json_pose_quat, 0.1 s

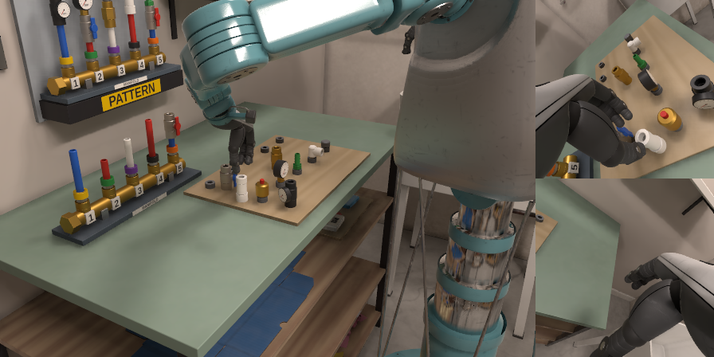R 378 -292 261, 0 0 -100, 100 0 0, 96, tips 15 -12 123, 21 106 124, 4 106 125. L 402 313 99, -1 0 -100, -51 86 0, 35, tips 15 -22 124, 21 -72 125, 4 -72 125. Base. Camera -410 901 529, 70 -57 -42, -64 -77 -1
{"right": {"position": [0.378, -0.292, 0.261], "rotation": [0.000, -0.707, -0.707, 0.000], "gripper": 0.096, "thumb": [0.015, -0.012, 0.123], "index": [0.021, 0.106, 0.124], "middle": [0.004, 0.106, 0.125]}, "left": {"position": [0.402, 0.313, 0.099], "rotation": [0.004, 0.267, -0.964, -0.001], "gripper": 0.035, "thumb": [0.015, -0.022, 0.124], "index": [0.021, -0.072, 0.125], "middle": [0.004, -0.072, 0.125]}, "base": [0.000, 0.000, 0.000]}

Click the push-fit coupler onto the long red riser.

{"right": {"position": [0.378, -0.293, 0.261]}, "left": {"position": [0.401, 0.312, 0.089], "rotation": [0.005, 0.263, -0.965, -0.001], "thumb": [0.015, -0.021, 0.124]}}
